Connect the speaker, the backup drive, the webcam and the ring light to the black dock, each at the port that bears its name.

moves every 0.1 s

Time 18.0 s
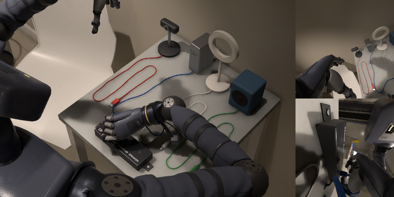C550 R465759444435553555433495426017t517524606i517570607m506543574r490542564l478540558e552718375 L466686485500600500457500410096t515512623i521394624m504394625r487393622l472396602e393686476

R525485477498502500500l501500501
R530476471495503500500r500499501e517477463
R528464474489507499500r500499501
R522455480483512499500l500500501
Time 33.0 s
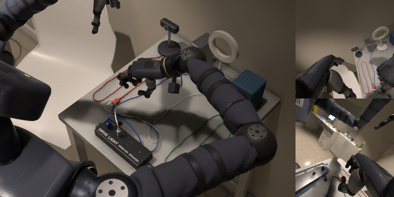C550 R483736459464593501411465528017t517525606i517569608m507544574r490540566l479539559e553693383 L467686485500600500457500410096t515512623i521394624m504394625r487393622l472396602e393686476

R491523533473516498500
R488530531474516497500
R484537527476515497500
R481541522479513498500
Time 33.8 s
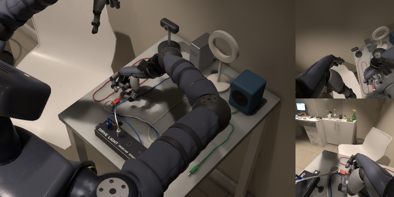C550 R471762476461583460428499569017t517525606i517569608m507544574r490540566l479539559e533700409 L466686485500600500457500410096t515512623i521394624m504394625r487393622l472396602e393686476

R497506501499501500500
R499503500
hold
hold
hold
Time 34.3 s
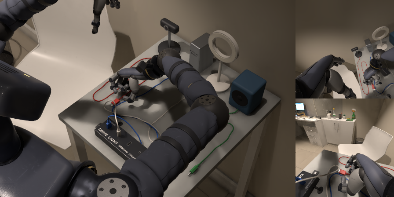C550 R471763476461583460428500569017t517525606i517569608m507544574r490540566l479539559e532701409 L466686485500600500457500410096t515512623i521394624m504394625r487393622l472396602e393686476

R499501500t500501500i500499500
R498503500t500505499i501495498m500500498r500501499l500501499
R495508501t500502500i500498500m499500500r500501500l500501500
R492512502500499499500t500506498i501495498m500500498r500501498l501501499
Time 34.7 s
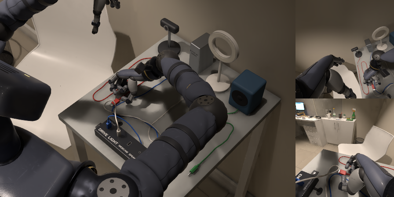C550 R469766477461583460428500569012t517528606i517566607m506543573r490541565l478539559e531702410 L467686485500600500457500410096t515512623i521394624m504394625r487393622l472396602e393686476

R491514503t500498501i500502501m500500501r500500501l501500501
R492513505500500500500t500498501m500500501
R495511504m500500502
R498507502
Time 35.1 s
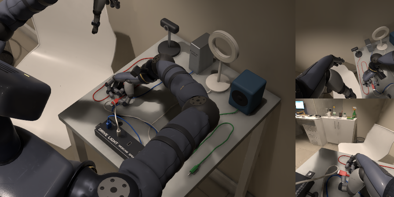C550 R467771478462583459427500569014t518526606i518568607m506543574r490540566l479539560e527705412 L466686485500600500457500410096t515512623i521394624m504394625r487393622l472396602e393686476

R499504500
R500503499
hold
hold
Rt499504500i500496500
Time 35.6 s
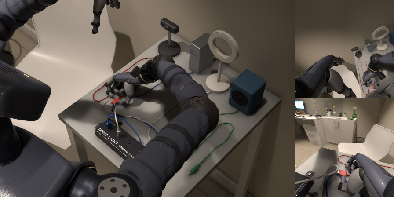C550 R467771478462583460428500569014t518527606i518568607m506543574r490540566l479539560e527706413 L467686485500600500457500410096t515512623i521394624m504394625r487393622l472396602e393686476

Ri500495500
hold
Rt499503500i500495500
Rt499502501i500495501
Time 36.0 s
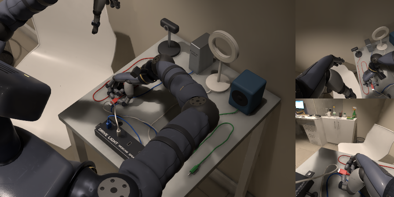C550 R467771478462583460428500569007t518530606i518562608m506543574r490540566l479539560e527706412 L466686485500600500457500410096t515512623i521394624m504394625r487393622l472396602e393686476

Rt499502501
Rt500503501i501495500
Rt499501500i500499499
Rt500508497i502491495m500500498r500500499l500500499
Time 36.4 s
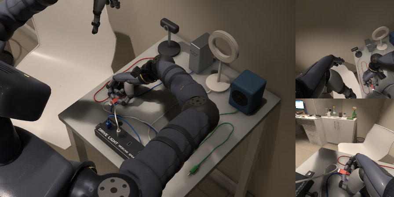C550 R467771478462583460428500569005t518531606i518559609m506543574r490540566l479539560e527706412 L466686485500600500457500410096t515512623i521394624m504394625r487393622l472396602e393686476

Rt501516492i503483489m500500497r500500497l500500497
Rt502522488i505478485m500500497
Rt502522487m500500497r500500497
Rt502522487i504477484m500500497r500500497l501500498
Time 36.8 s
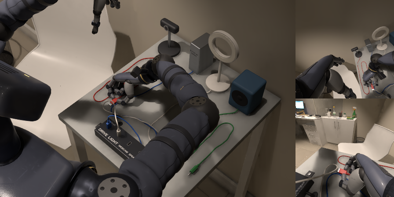C550 R467771478462583460428500569004t519533606i518559609m506544570r490540563l479539557e527706412 L467686485500600500457500410096t515512623i521394624m504394625r487393622l472396602e393686476

Rm500500497l501501498
Rt502523486m500500497r500500497l501501498
Rm500500497r500500497l500500498
R500501500
R502498502501499500500m500500497r500501497l500500498
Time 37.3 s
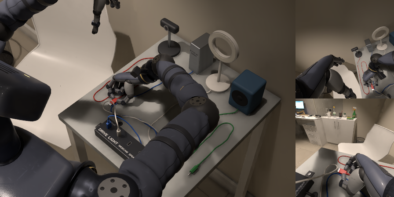C550 R467771478462583460427500569003t519533607i518559609m506544566r490540559l479540554e527706413 L467686485500600500457500410096t515512623i521394624m504394625r487393622l472396602e393686476

R506488504504497500500
R509475506508495500500
R510462502513491501500i506476482m500501498r499501499l500501499
R509456497518486501500
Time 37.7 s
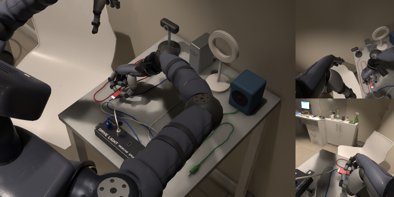C550 R470761480464587467422492562004t519533607i518559609m506544564r490541557l479540552e530701411 L466686485500600500457500410096t515512623i521394624m504394625r487393622l472396602e393686476

R508458488523484501500
R506464479525482501500r500501499l500501499
R506472472526482502500
R505478468526482502500
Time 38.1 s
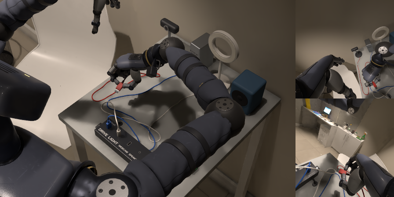C550 R473746473469595492410473534004t519533607i518559609m506545563r490542556l478542551e541696401 L466686485500600500457500410096t515512623i521394624m504394625r487393622l472396602e393686476

R504482467526481502500
R504485466525481501500
R504490465525481501500
R505493465526481502500
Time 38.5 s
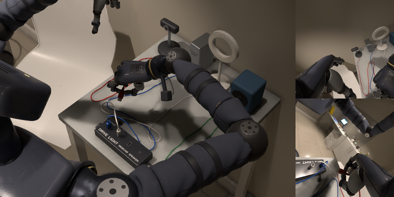C550 R475739460466592520406466495004t519533607i518558609m506545563r490542556l478542551e551698386 L466686485500600500457500410096t515512623i521394624m504394625r487393622l472396602e393686476

R506496465526481502500
R506499466526481502500
R506504466525481501500
R506508467525481501500e509510467
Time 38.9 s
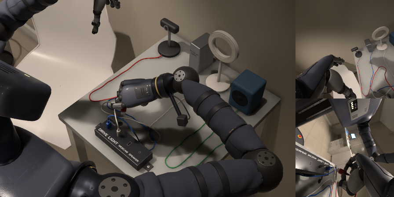C550 R477738446456578544413475457004t519533607i518558609m506545563r490542556l478542551e557704371 L467686485500600500457500410096t515512623i521394624m504394625r487393622l472396602e393686476

R506513469525482501500
R506519472524483502500
R505523479520485501500
R504523485515488501500
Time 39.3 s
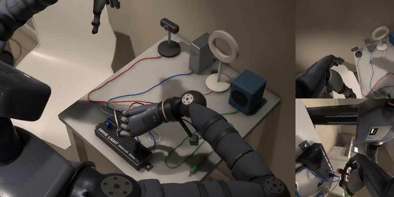C550 R478745434442560555428493431004t519533607i518558609m506545563r490542556l478542551e559709358 L467686485500600500457500410096t515512623i521394624m504394625r487393622l472396602e393686476

R502518492510493500500
R501513496506496500500
R500507498
hold
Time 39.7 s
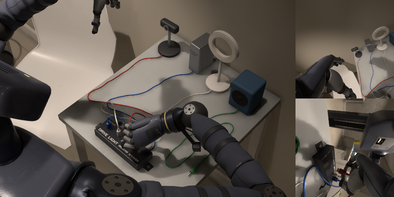C550 R479750432437553557433501426004t519533607i518558609m506545563r490542556l478542551e559712355 L467686485500600500457500410096t515512623i521394624m504394625r487393622l472396602e393686476

hold
R500500500
hold
hold
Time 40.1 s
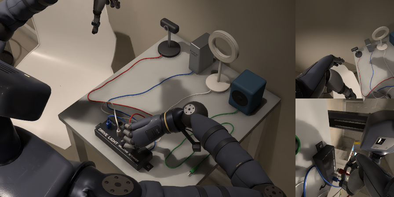C550 R479751432437554557433500426004t519533607i518558609m506545563r490542556l478542551e559712356 L467686485500600500457500410096t515512623i521394624m504394625r487393622l472396602e393686476

hold
hold
R500501500501500499500
R500504500502500499500
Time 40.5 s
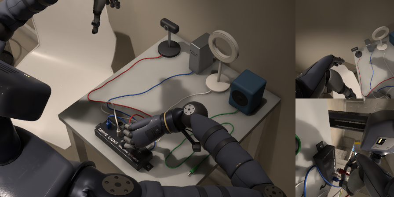C550 R479751432438554557433502426004t519533607i518558609m506545563r490542556l478542551e559712356 L467686485500600500457500410096t515512623i521394624m504394625r487393622l472396602e393686476

R500509499503500498500
R500513499504500497500
R499514500503500498500
R500513500
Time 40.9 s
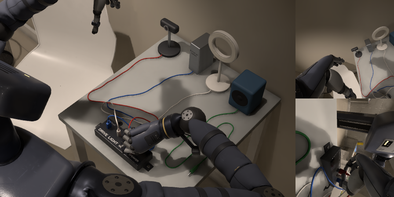C550 R479756432439553559433507426004t519533607i518558609m506545563r490542556l478542551e558713355 L467686485500600500457500410096t515512623i521394624m504394625r487393622l472396602e393686476

R500509500
R500506500
R500505500
hold
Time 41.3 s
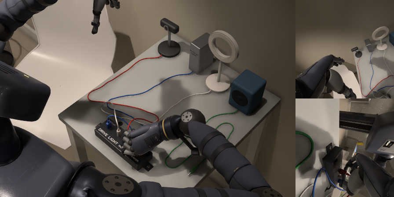C550 R479757432439553559433507426004t518533607i518559609m506545563r490542556l478542551e558714355 L466686484500600500457500410096t515512623i521394624m504394625r487393622l472396602e393686476

hold
R501505501499500501500
R501506501497500502500
R501508501495500504500
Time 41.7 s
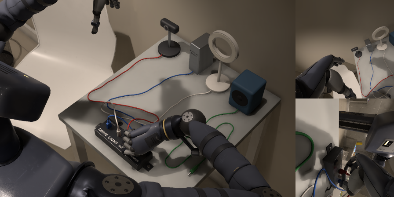C550 R479758432438553558433503425004t518533607i518559610m506545563r490542556l478542551e558715355 L466686484500600500457500410096t515512623i521394624m504394625r487393622l472396602e393686476

R501510501494500505500
R501511501495500504500
R501511501497500503500
R501510501
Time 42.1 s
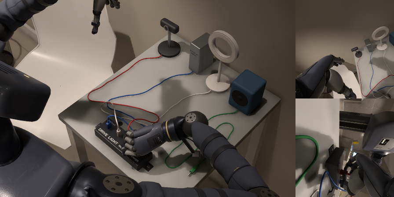C550 R479760432435552555434496425004t515533607i518559610m506545563r490542556l478542551e557717356 L466686484500600500457500410096t515512623i521394624m504394625r487393622l472396602e393686476

hold
R500507501500500499500
R500506501501500498500
R500504501502501497500
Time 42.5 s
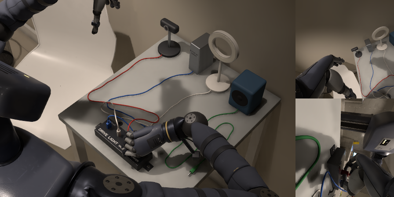C550 R479760432436552556434498425004t516533607i518559610m506545563r490542556l478542551e557717356 L466686484500600500457500410096t515512623i521394624m504394625r487393622l472396602e393686476

R500502501
R500502501501500499500
hold
hold
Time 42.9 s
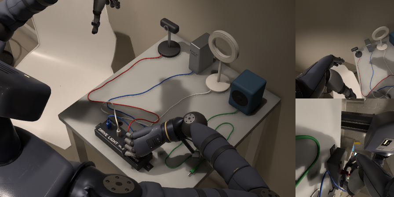C550 R479760432436553557433500425004t516533607i518559610m506545563r490542556l478542551e557717356 L466686485500600500457500410096t515512623i521394624m504394625r487393622l472396602e393686476

hold
R500501501t502513493i503487492
R500500500t500501500i500499500
Rt499498500i499501500
Rt499497500i498503500
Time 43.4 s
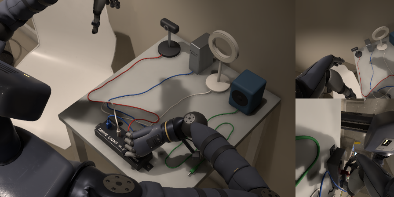C550 R479760431437553557433499426005t516532607i518560610m506545563r490542556l478542551e557716355 L467686485500600500457500410096t515512623i521394624m504394625r487393622l472396602e393686476

R501500500t500496500i499504500
R503498498t500492501i499510499m500499503r500499502l500499501
R508493492t501493499i499509498m500499506r500497503l500500503
R514488486499501500500t501497499i499506498r500498506l500499503
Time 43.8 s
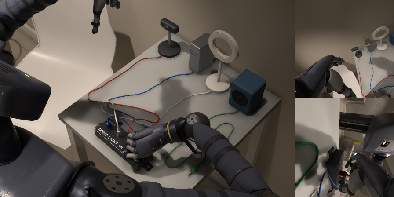C550 R481759429437553557433499426017t516524607i517569608m506543567r490540558l478541553e558715353 L466686485500600500457500410096t515512623i521394624m504394625r487393622l472396602e393686476

R520478481495503500500i500501499m500500506r500499504l501498506
R523467478491506500500m500500506r500500503
R518458483485510499500r500500502l500500503
R512455490480515499500r500500502l500500502
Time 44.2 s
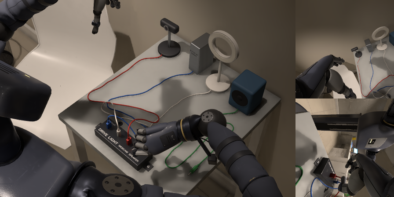C550 R490744421444563554424488436017t517525606i517569608m506543573r490540563l478540558e560706342 L467686485500600500457500410096t515512623i521394624m504394625r487393622l472396602e393686476

R515463493476517499500m500500501r500500502
R522474492474518499500r500500502
R529484490474519499500r500500502
R533490489474519499500
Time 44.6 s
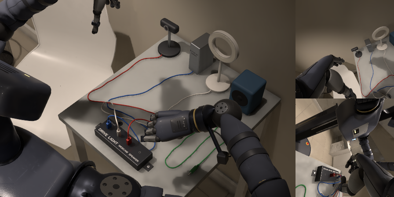C550 R501734417459582540410471467016t517525606i517569608m506543574r490540565l478540559e560699334 L467686485500600500457500410096t515512623i521394624m504394625r487393622l472396602e393686476

R535495488474519499500
R537498488474519498500
R538501488475519498500
R537503488475519499500
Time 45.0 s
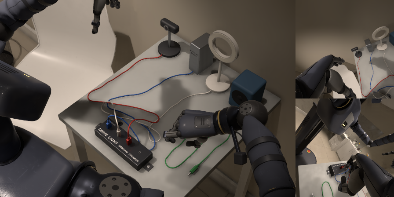C550 R517734410468593517406467506016t517525606i517569608m506543574r490540566l478540559e559696327 L466686485500600500457500410096t515512623i521394624m504394625r487393622l472396602e393686476

R535508490474519499500
R532514493474519498500
R526522496474519498500
R520529500474519498500
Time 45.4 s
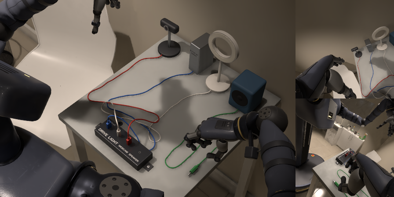C550 R530741406470595488413478544016t517525606i517569608m506543574r490540566l478540559e559696327 L467686485500600500457500410096t515512623i521394624m504394625r487393622l472396602e393686476

R511538505476517498500e503506515
R503543508478515498500e503508519
R497540510483512498500e503507521
R494534510488509499500e502507519
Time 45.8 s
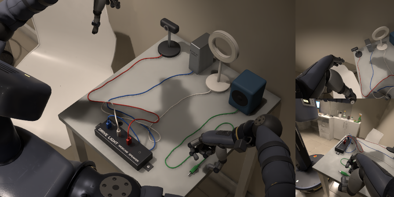C550 R531757408467589468423495564016t517525606i517569608m506543574r490540566l478540559e560699335 L467686485500600500457500410096t515512623i521394624m504394625r487393622l472396602e393686476

R494523507493506499500e501506513
R496515504497503499500e500506506
R498507502
R499502501500501500500
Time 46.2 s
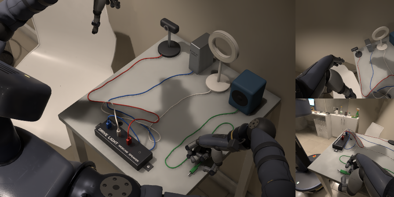C550 R530764411466587464427500568016t517525606i517569608m506543574r490540566l478540559e561701339 L467686485500600500457500410096t515512623i521394624m504394625r487393622l472396602e393686476

hold
hold
R499501500t500503500i500496500
R498503500t501505499i501495498m500500499
R496507501t500503500i500497500m500500501
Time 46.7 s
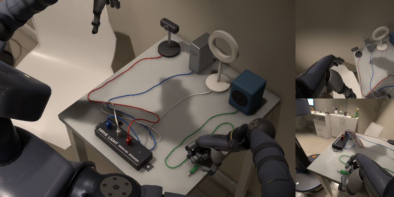C550 R529765411466587464427500569013t517527606i517566608m506543574r490540566l478540559e561702339 L467686485500600500457500410096t515512623i521394624m504394625r487393622l472396602e393686476

R494511502t500505499i501494498m500500499
R494513502t501511496i502489495m500500497r500500497l501500498
R495513502t500499500i500498500m500501500r500500501l501500500
R497510502i499505502m500500502l500500501
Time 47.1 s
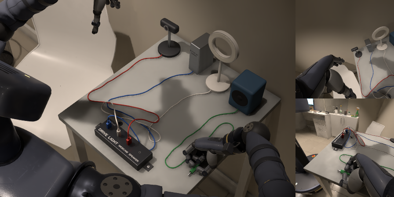C550 R527770412465587464427500569000t518535604i519558604m507543572r490540564l479540558e561703341 L467686485500600500457500410096t515512623i521394624m504394625r487393622l472396602e393686476

R498506502t499493503m500500502r500500502
R499503501m500500501
Rt500499501
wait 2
Rt500504500i501495500
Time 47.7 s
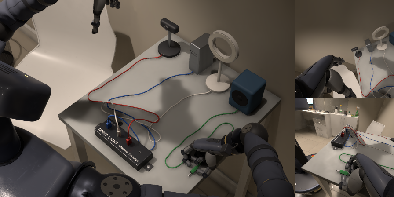C550 R527771412466587464427500569011t518529606i517565607m507544574r490540566l478540560e561704342 L466686485500600500457500410096t515512623i521394624m504394625r487393622l472396602e393686476

hold
hold
Rt499503500i500495500
hold
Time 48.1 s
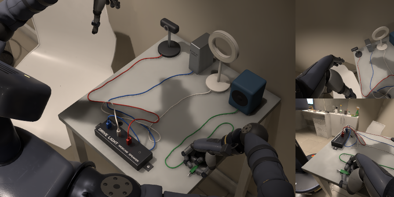C550 R527771412466587464427500569004t518533606i518560607m507544574r490540566l478540560e561704342 L466686485500600500457500410096t515512623i521394624m504394625r487393622l472396602e393686476

Ri500496501
R500501500t500502500i501495500
Rt500500499i500499499
Rt501504498i501496497m500500498r500501498l501500498
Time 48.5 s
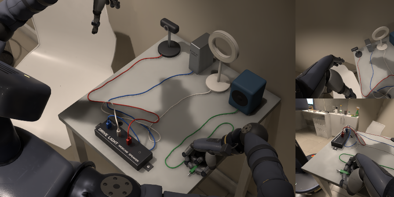C550 R526771412466587464427500569001t518534606i519556608m507544574r490540566l478540560e561704342 L466686485500600500457500410096t515512623i521394624m504394625r487393622l472396602e393686476

Rt501508496i502493495m500500497r500500497
Rm500500497r500500497l501500497
Rt500505498i500495498m500500497r500500497
Rt500506498i500494498m500500497r500500497l500500498
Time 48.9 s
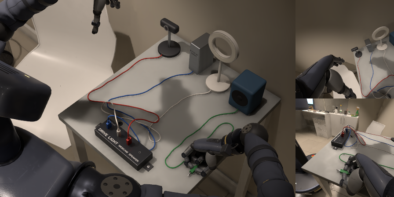C550 R527771412466587464427500569000t518535606i520556607m507544571r490540563l479540557e561704342 L466686485500600500457500410096t515512623i521394624m504394625r487393622l472396602e393686476

Rt500507497i500493497m500500497r500500497l500500498
Rt500508496i501492497m500500497r500500497l500500498
R500500500t501510495i502491496m500500497r500500497l500501498
R500497500501500500500m500500497l500501498
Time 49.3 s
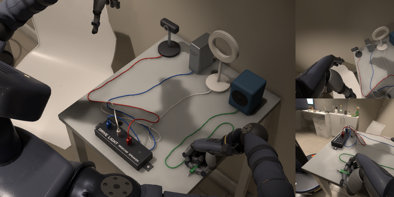C550 R527771412466587464427500569000t518535606i519555607m507544567r490540559l479540554e561704342 L466686485500600500457500410096t515512623i521394624m504394625r487393622l472396602e393686476

R499490500504498500500i501492496m500500497r500501498l500501498
R498479499509495500500t500506497i498495498m500500497r500501498l500501498
R494469499514491501500t501505497i498496498m500501498l500501498
R490462501520487501500r499501499
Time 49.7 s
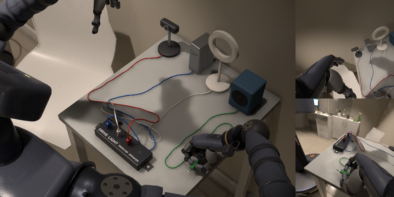C550 R525763412468591473422491563000t518535606i519555608m507544563r490541557l478541552e560702338 L467686485500600500457500410096t515512623i521394624m504394625r487393622l472396602e393686476

R485463502525483501500m500501499
R480469503527482502500t501506497i501495498r499502499
R476478504528481502500t501507496i501494497
R474485505529481502500t500508496i501493497
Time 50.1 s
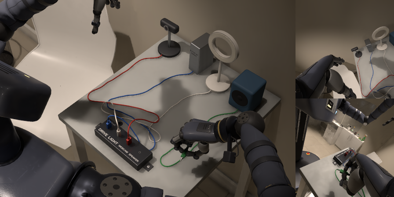C550 R517750415470595502410471532001t518535606i519555608m507545563r490542556l478542551e560699333 L467686485500600500457500410096t515512623i521394624m504394625r487393622l472396602e393686476

R472490506529481502500t501510495i502492495
R472493506529481502500t501511495i502491495
R473496506529481502500t501512494i502490494
R474498506529481502500
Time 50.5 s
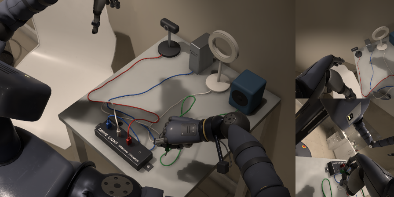C550 R505747419463587533407464491000t518535606i519555608m507545562r490543556l478542551e560701333 L467686485500600500457500410096t515512623i521394624m504394625r487393622l472396602e393686476

R474501506529481502500
R474503506530481502500e500508512
R475505507529482502500
R477506507528482501500t501510495i502492496
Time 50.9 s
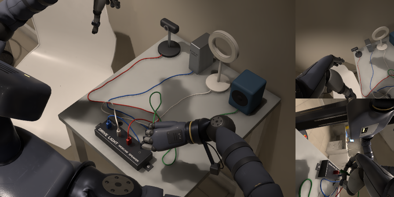C550 R494747423449566555416475452000t518535606i519555608m507545562r490543556l478542551e560705338 L467686485500600500457500410096t515512623i521394624m504394625r487393622l472396602e393686476

R481507506525484501500t501509495i502493496
R486507505521487501500t500505497i500496498
R490506503516490501500
R494505501510494501500
